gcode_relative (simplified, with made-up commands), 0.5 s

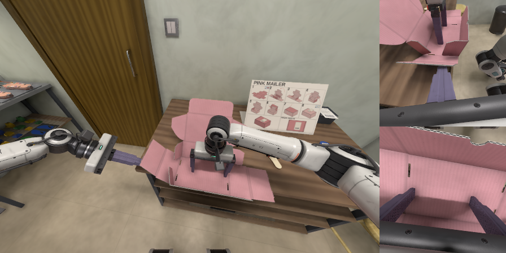R 421 -83 694, 2 0 -100, 16 99 0, 128. L 416 183 767, 6 -81 -58, -100 -7 0, 0. Base. Head 0 43. Camera 151 1 1207, 73 0 -68, 0 -100 0

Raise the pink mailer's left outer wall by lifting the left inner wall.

T1 G91 G1 X0.0 Y0.0 Z0.0 A0.0 B0.0 C0.0 S128.0
T2 G91 G1 X-8.0 Y-74.6 Z42.2
